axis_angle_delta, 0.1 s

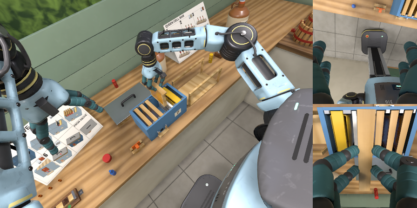R 559 -184 1141, 0 -1 -100, 16 99 -1, 16, tips 19 -15 131, 19 17 131, -19 16 131, -19 -16 131. L 478 162 1378, 0 0 -100, 0 -100 0, 112, tips 19 66 131, 19 -66 131, -19 -66 131, -19 66 131. Base. Camera 178 133 1673, 46 -36 -81, -75 -64 -15

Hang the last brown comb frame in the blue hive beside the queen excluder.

right position: 0.1 0.7 -1.5; rotation: 0.95 -0.30 0.09 0.5; gripper: 0.2; thumb: 0.0 1.2 -0.5; index: 0.0 -2.1 -0.9; middle: 0.0 -2.0 -0.9; ring: 0.0 1.9 -0.8
left position: 0.0 -0.1 0.0; rotation: 0.99 -0.05 0.14 0.1
base: 0.0 0.0 0.0
